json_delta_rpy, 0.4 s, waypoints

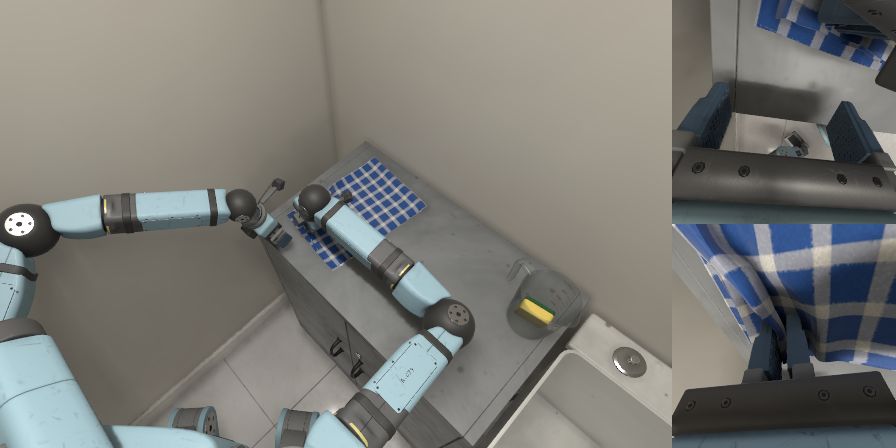R 681 -234 921, 30 23 -93, -75 -54 -38, 9. L 638 -143 941, 22 -22 -95, -71 -71 0, 94. Camera 78 -403 1839, 54 9 -84, 4 -100 -8

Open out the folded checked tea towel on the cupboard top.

{"right": {"position": {"x": -3.1, "y": -2.8, "z": -2.3}, "rotation": {"roll": -2.7, "pitch": 2.9, "yaw": 0.0}, "grip": 0.05}, "left": {"position": {"x": 0.4, "y": 0.0, "z": -0.3}}}
